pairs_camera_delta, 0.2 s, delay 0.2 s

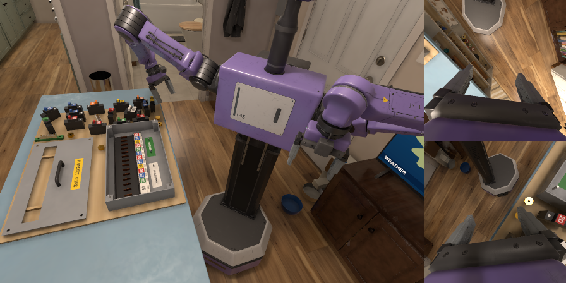R -239 -235 1175, 36 82 45, -50 58 -64, 94. L 262 66 610, -9 75 66, 90 35 -27, 94. Base. Camera 1562, 9 -75 -66

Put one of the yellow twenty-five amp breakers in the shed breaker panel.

R: position x=-42 y=-27 z=+3 rotation rx=-0.5 ry=-27.3 rz=-1.0 | L: position x=+0 y=+0 z=+0 | base forward=+0 left=+0 turn_left=+0.0
